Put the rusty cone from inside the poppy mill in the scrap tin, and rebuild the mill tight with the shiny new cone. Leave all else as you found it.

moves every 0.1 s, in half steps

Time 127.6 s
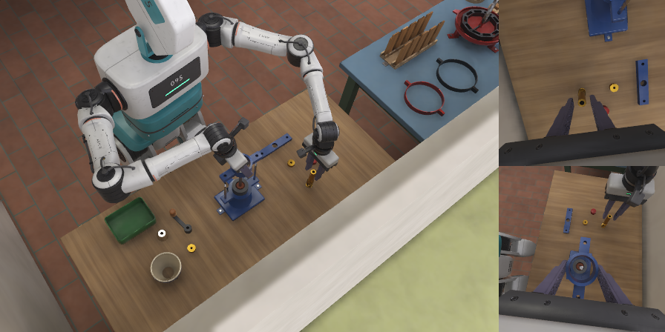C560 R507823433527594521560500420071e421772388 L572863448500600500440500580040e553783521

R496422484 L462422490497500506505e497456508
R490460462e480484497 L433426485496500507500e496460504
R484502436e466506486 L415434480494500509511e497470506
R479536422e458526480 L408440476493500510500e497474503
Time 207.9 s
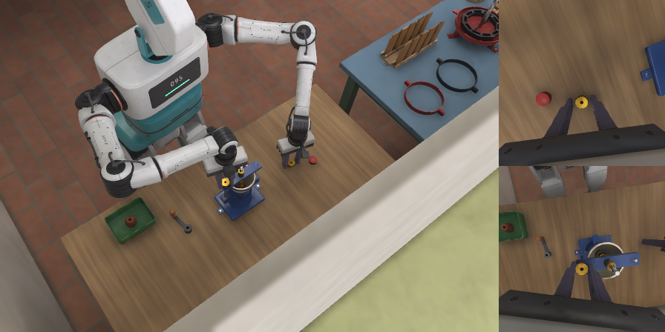C560 R494840423500600500597500525027e426771391 L556888471500600500408500461044e557783536

R500502500500618500500
R500502500500618500500e500480506
R501502501500616500500
R501502501500616500500
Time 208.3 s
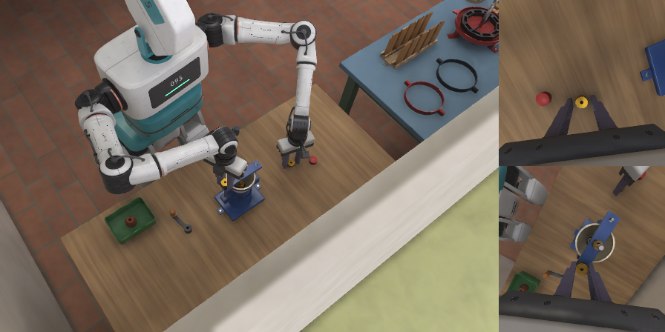C560 R494840423500600500581500441027e426767392 L556888471500600500408500461044e557783536

R503502500500618500500
R503502500500618500500
R503502500500618500500e499478507
R503502500500618500500
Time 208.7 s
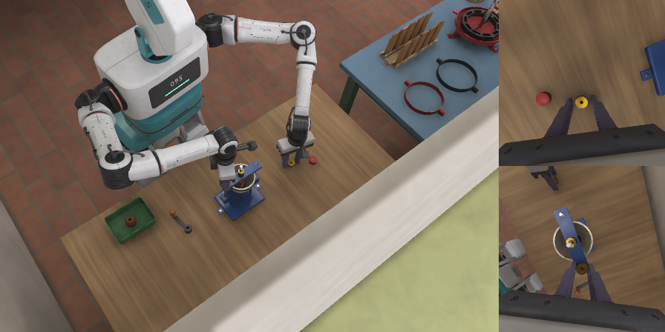C560 R494840423500600500504500400027e426764393 L556888471500600500408500461044e557783536

R503502500500618500500
R503502500500616500500
R501502499500616500500e499476510
R501502499500618500500
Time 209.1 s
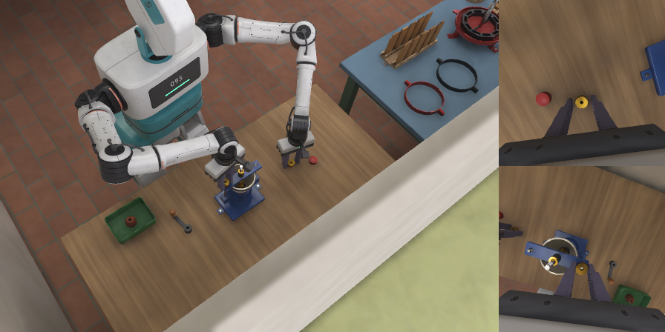C560 R494841424500600500424500434027e426759395 L556888471500600500408500461044e557783536

R501502499500618500500
R501502499500618500500
R501502499500618500500
R501502499500618500500
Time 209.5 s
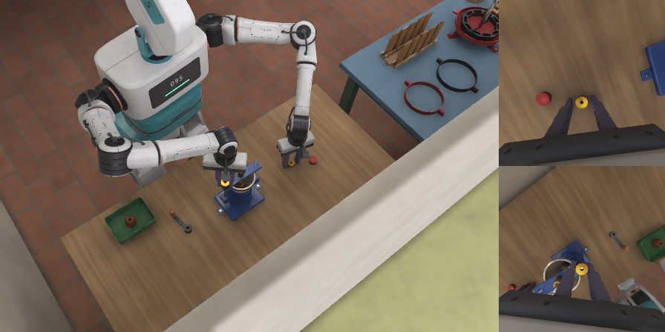C560 R494841424500600500402500519027e426754397 L556888471500600500408500461044e557783536

R501502499500608500511e503468520
R500502497500568500500
hold
hold
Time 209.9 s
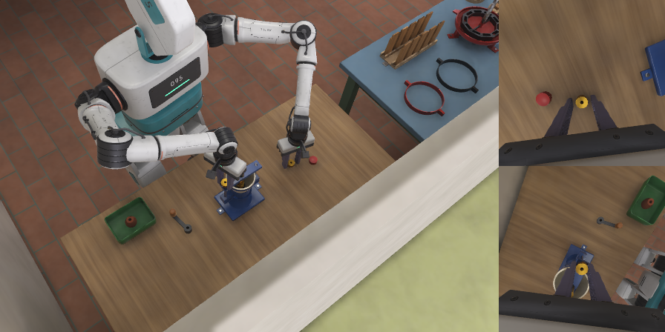C560 R494841423500600500418500557037e426750400 L556888471500600500408500461044e557783536

hold
hold
R501498501500492500500
R501498501500450500500
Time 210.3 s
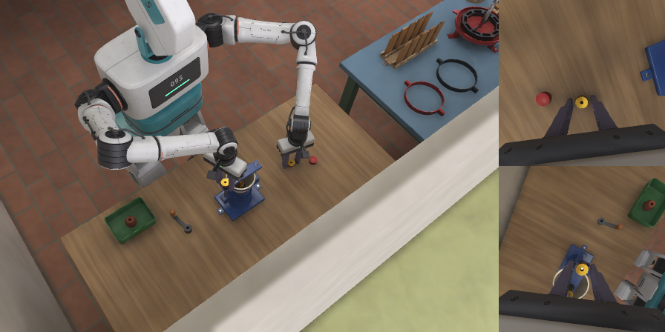C560 R494841423500600500413500550038e426750400 L556888471500600500408500461044e557783536

R500500500500406500500
R500500500500386500500
R500500500499384499500
R500500500499384499500
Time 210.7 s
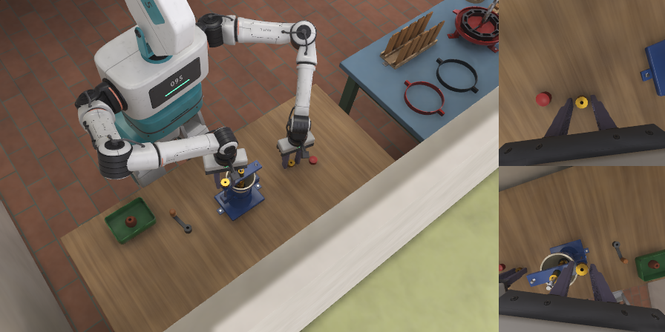C560 R494841423500600500405500468038e426756396 L556888471500600500408500461044e557783536

R500500500500382500500
R500500500500382500500
R500502500500384500500e501518493
R500502500500382500500
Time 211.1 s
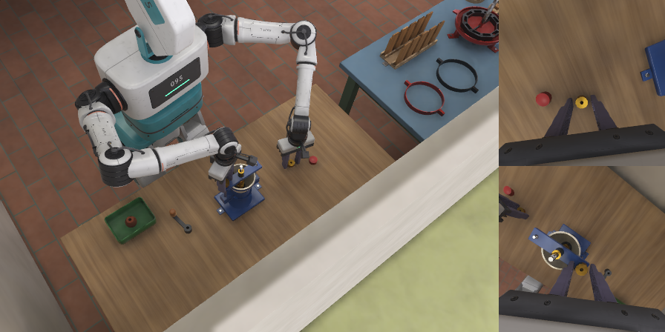C560 R494841423500600500466500406038e426761394 L556888471500600500408500461044e557783536

R500500500500382500500
R500500500500384500500
R500500500500384500500
R500500500500382500500e503512497
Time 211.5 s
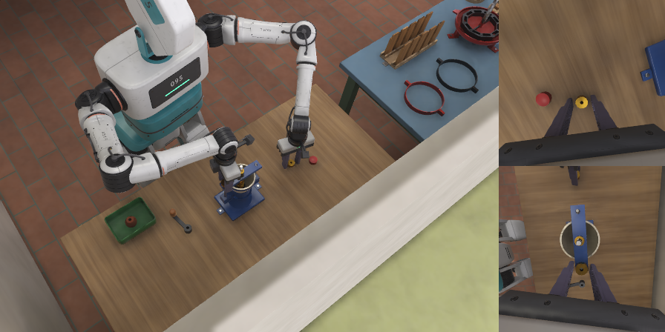C560 R494841423500600500552500415038e426766392 L556888471500600500408500461044e557783536

R500500500500382500500
R500500500500384500500
R500500500500384500500
R500500500500382500500
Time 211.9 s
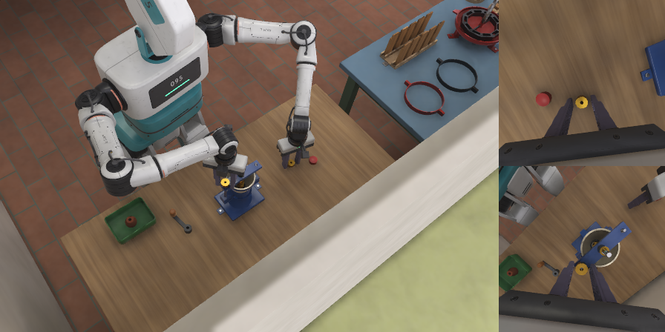C560 R494841423500600500599500488038e426769391 L556888471500600500408500461044e557783536

R500500500500382500500e501510499
R500502500500382500500
R501500501500382500500
R500500500500384500500
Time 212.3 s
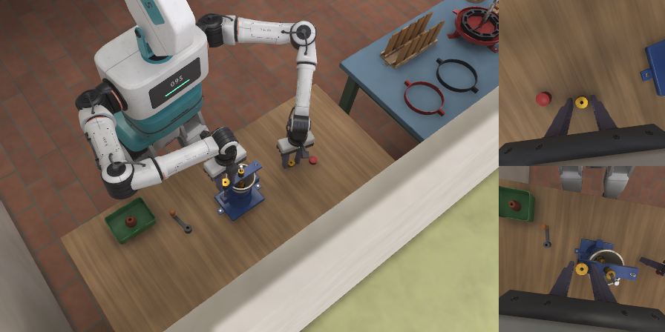C560 R494841423500600500571500570038e426772390 L556888471500600500408500461044e557783536

R500500500500384500500
R500500500500382500500e503506500
R500500500499390501461
R500500500499432499500
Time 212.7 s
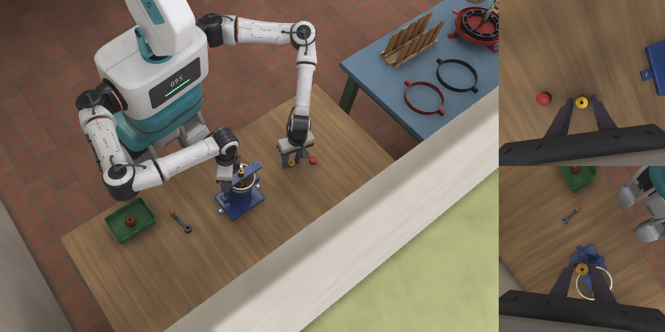C560 R494841423500600500497500600038e427775390 L556888471500600500408500461044e557783536

hold
R500500500500498500500
R500500500
hold
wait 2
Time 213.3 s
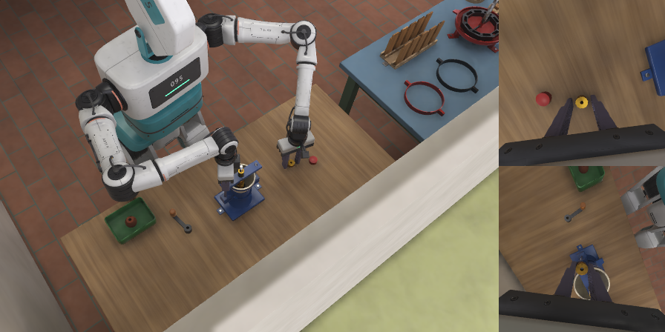C560 R494841423500600500494500600028e426775390 L556888471500600500408500461044e557783536

R500500500500550500500
R500500500500600500500
R500500500500616500500e500484503
R500500500500616500500
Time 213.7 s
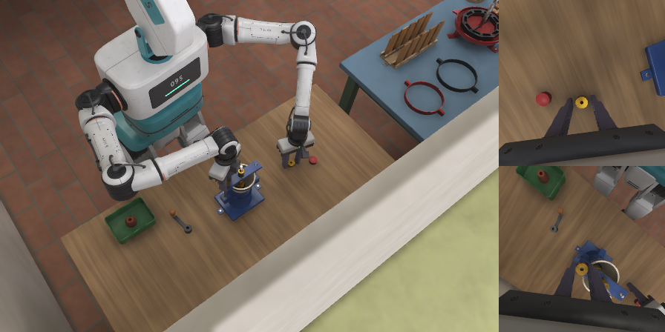C560 R494841423500600500551500586028e426773390 L556888471500600500408500461044e557783536

R500500500500616500500
R500500500500618500500
R500500500500618500500e503484506
R500500500500616500500
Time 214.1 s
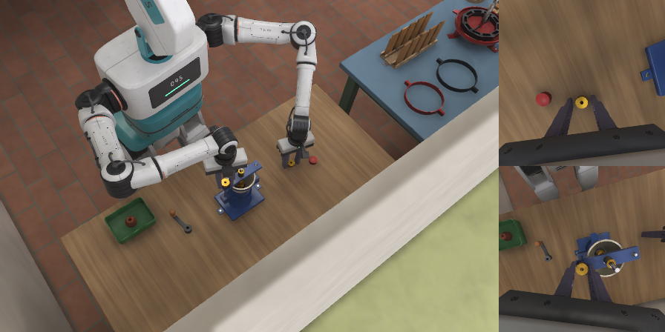C560 R494841423500600500599500514028e426770391 L556888471500600500408500461044e557783536

R500500500500616500500
R501500501500618500500e500482506
R501500501500618500500
R503500500500618500500
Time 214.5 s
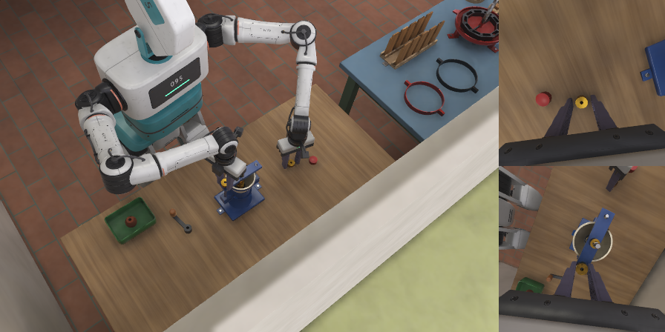C560 R494841423500600500573500432028e426767392 L556888471500600500408500461044e557783536

R503500500501618499500
R503500500501618499500e497480506
R503500500500618500500
R503500500500616500500
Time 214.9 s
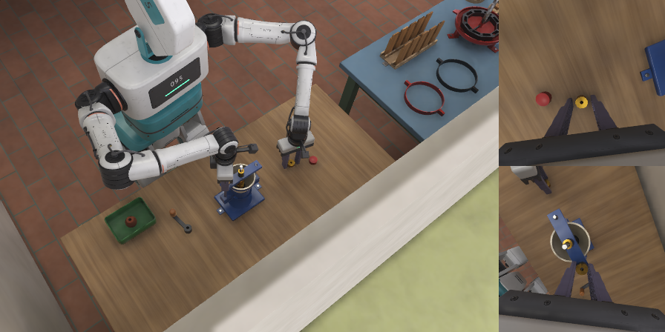C560 R494841423500600500492500400028e426763393 L556888471500600500408500461044e557783536

R503500500500616500500
R501500499500618500500e500476508
R501500499499618499500
R501500499499618499500
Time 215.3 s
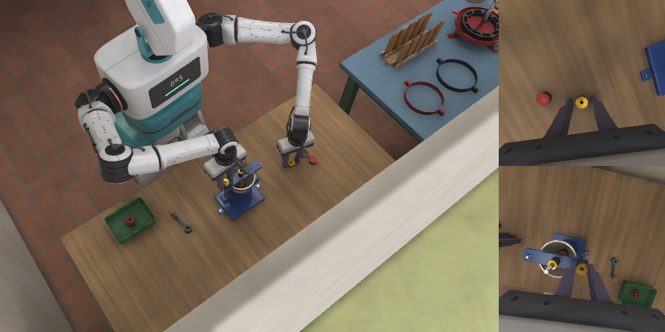C560 R494841424500600500418500443028e426758395 L556888471500600500408500461044e557783536

R501500499500618500500
R501500499500618500500e501474516
R501500499500618500500
R501500499500608500511
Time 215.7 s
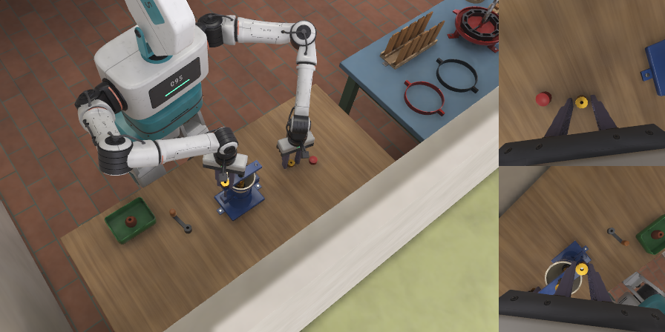C560 R494841424500600500404500529028e426753398 L556888471500600500408500461044e557783536

R501500499500566500500
R501500499500524500500
hold
hold
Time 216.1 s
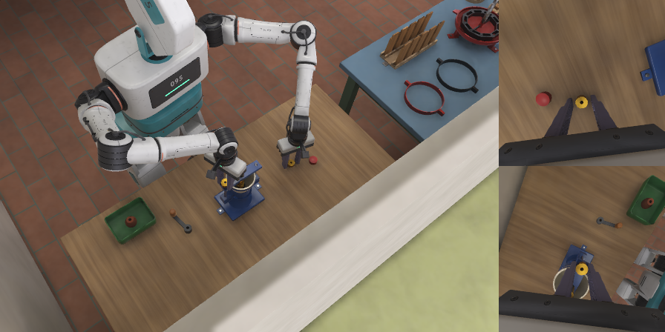C560 R494841424500600500418500557028e426751399 L556888471500600500408500461044e557783536

hold
hold
hold
R499500501500490500500
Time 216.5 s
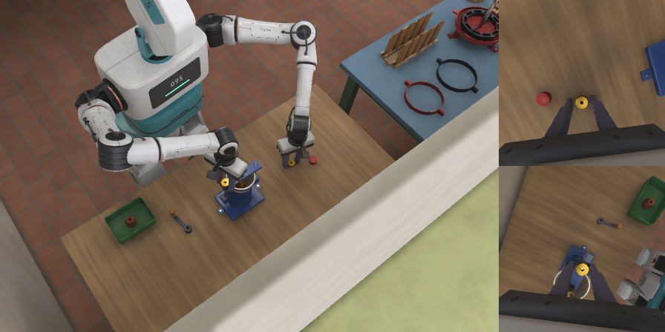C560 R494841423500600500418500557039e426751399 L556888471500600500408500461044e557783536

R500500500500450500500
R500500500500406500500
R499500499500386500500
R499500499500384500500e499522487
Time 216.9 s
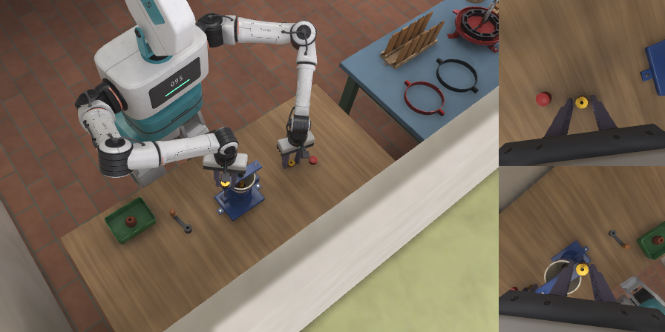C560 R494841423500600500400500500039e426756396 L556888471500600500408500461044e557783536

R500502500499384499500
R500502500499382499500
R500500500500382500500
R500500500500382500500
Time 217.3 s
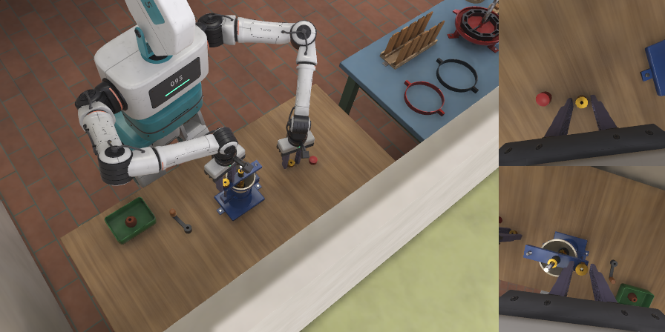C560 R494841423500600500437500422039e426761394 L556888471500600500408500461044e557783536

R500500500500384500500e500516494
R500500500500384500500
R500498500500382500500
R500500500500382500500
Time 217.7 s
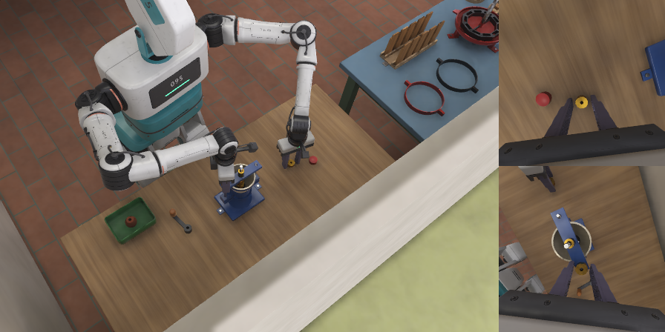C560 R494841423500600500522500402039e426765392 L556888471500600500408500461044e557783536

R500502500500384500500e501514496
R500500500500384500500
R500500500500382500500
R500500500500382500500
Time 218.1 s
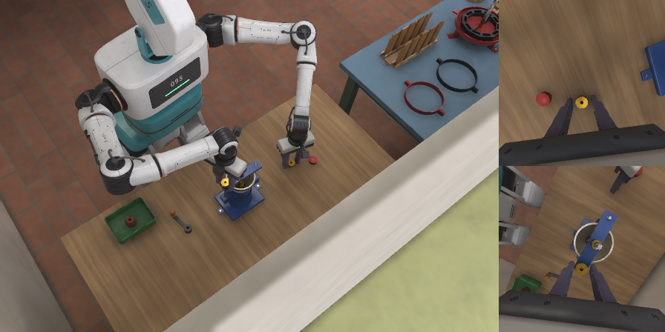C560 R494841423500600500590500456039e426769391 L556888471500600500408500461044e557783536

R500500500500382500500
R500500500500382500500e501508499
R500502500500384500500
R501500501500384500500
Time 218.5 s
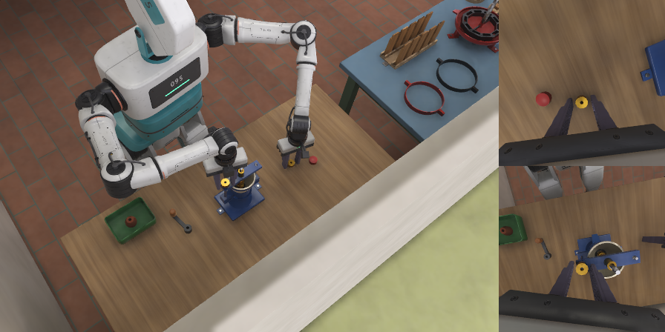C560 R494841423500600500591500542039e426772391 L556888471500600500408500461044e557783536

R500500500500382500500
R500500500500382500500
R500500500500384500500e503506500
R500500500499392499461
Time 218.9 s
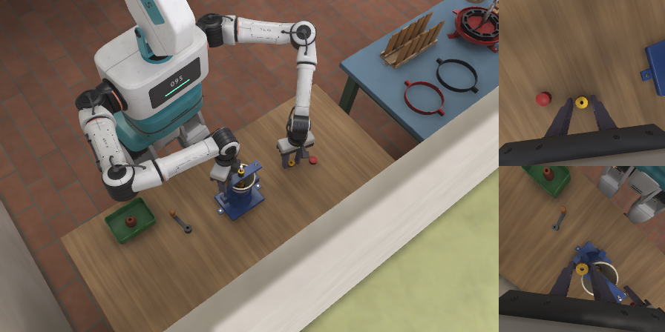C560 R494841423500600501524499597039e426775390 L556888471500600500408500461044e557783536

R500500500499432499500
R500500500499476501500
R500500500
hold
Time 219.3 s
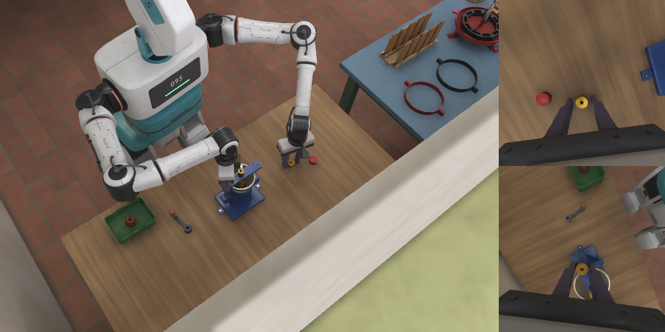C560 R494841423500600500493500600028e427775390 L556888471500600500408500461044e557783536

hold
R500500500500508500500
R500500500500546500500
R500500500500588500500
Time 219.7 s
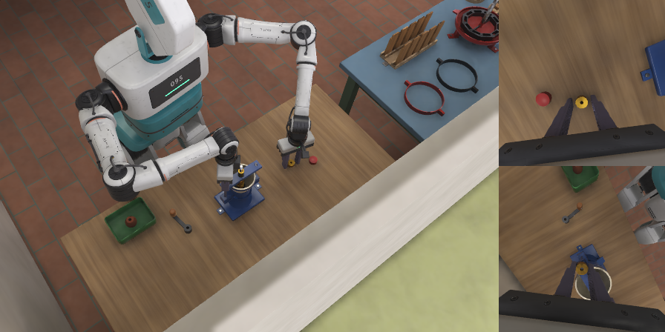C560 R494841423500600500508500600027e427775390 L556888471500600500408500461044e557783536

R500500500500606500500
R500500500500608500500e496484501
R500500500500608500500
R500500500500610500500
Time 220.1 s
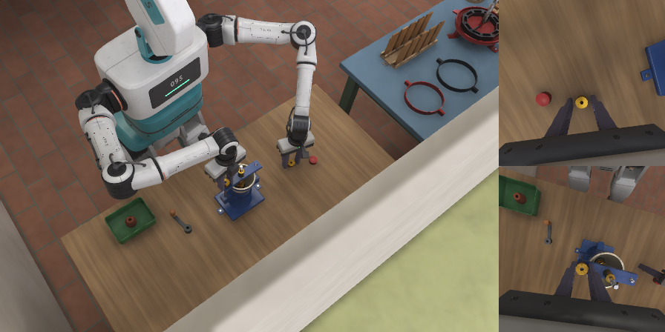C560 R494841423500600500578500562027e426772391 L556888471500600500408500461044e557783536

R500500500500610500500
R500500500500608500500
R500500500500608500500e499482504
R501500501500610500500
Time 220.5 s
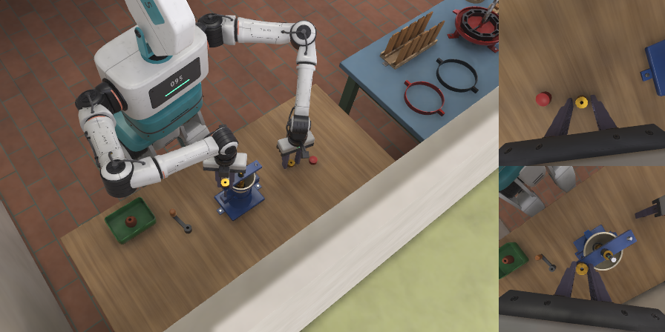C560 R494841423500600500599500484027e426770391 L556888471500600500408500461044e557783536

R501500501500610500500
R501498501500608500500
R503498500500608500500
R503498500500610500500e501480507
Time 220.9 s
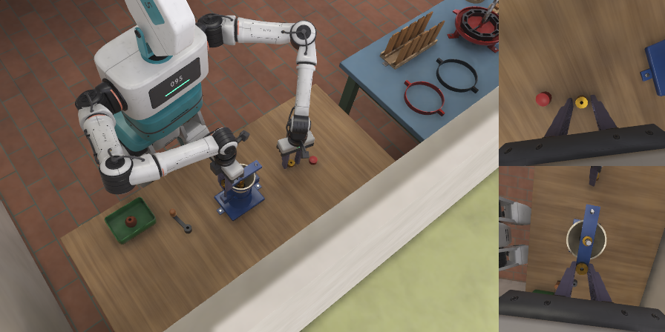C560 R494841423500600500554500416027e426767392 L556888471500600500408500461044e557783536

R503498500500610500500
R503498500500610500500
R503498500500610500500
R503498500500606500500e500478508
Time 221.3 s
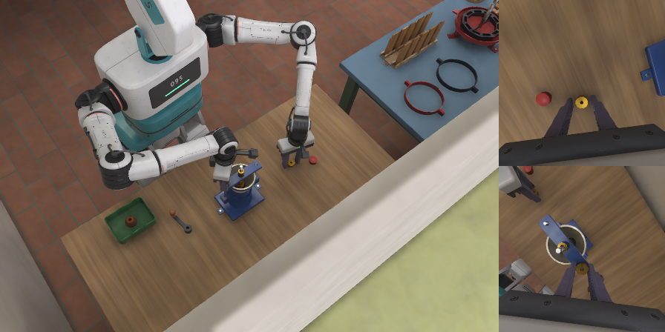C560 R494841423500600500474500403027e426763393 L556888471500600500408500461044e557783536

R501498499500594500500
R501498499500578500500
R503498497500558500500
R503498497500540500500
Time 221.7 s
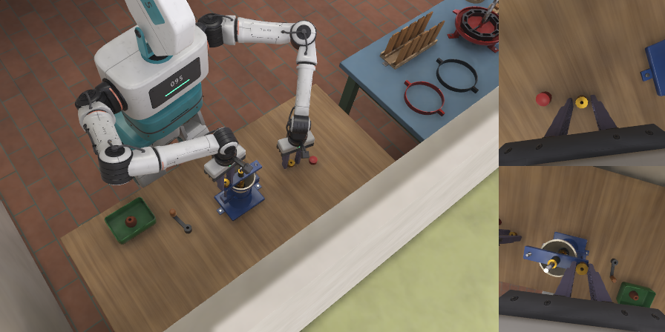C560 R494841424500600500424500435027e426760395 L556888471500600500408500461044e557783536

R503498497499522499500
R503498497499508499500
hold
hold
R503498497500500500515 L500500500500500500460
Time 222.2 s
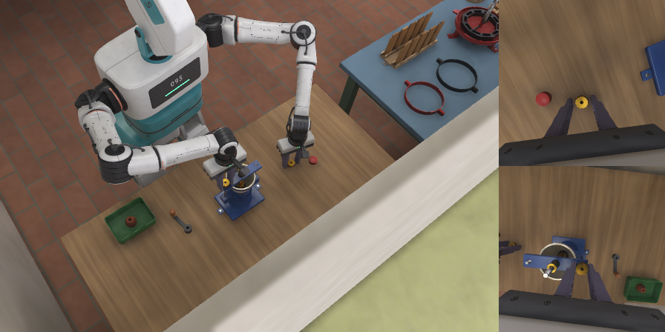C560 R494841424500600500418500443027e426759395 L556888471500600500408500461044e557783536

L500500500500500500460
L501500499500500500460
hold
L500500500500500500462
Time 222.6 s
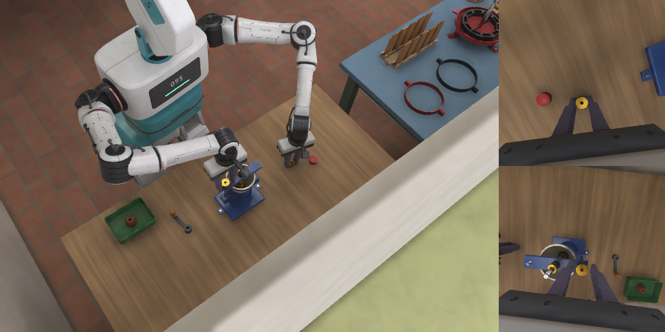C560 R494841423500600500418500443042e426759395 L556888471500600500408500461026e557783536

R499500501
R499492501 L500492500
R500474500 L500476500
R500452500 L496452496500492500500
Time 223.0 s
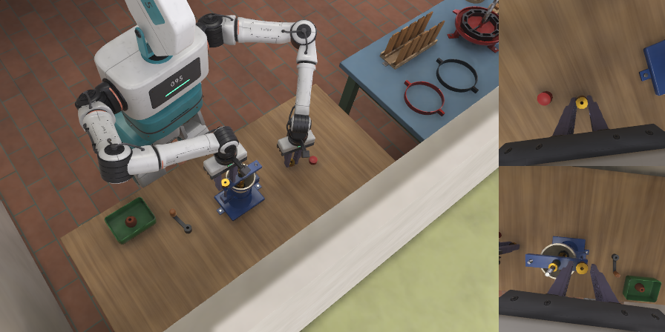C560 R494838423500600500418500443042e426758395 L556886471500600500408500461026e557782537

R499432499500498500500 L489428492500480500500
R487434493 L477414483501468501500e494456500
R472456483500496500500 L466410475501458501500e490448487
R456492470500494500500 L459412468500452500500
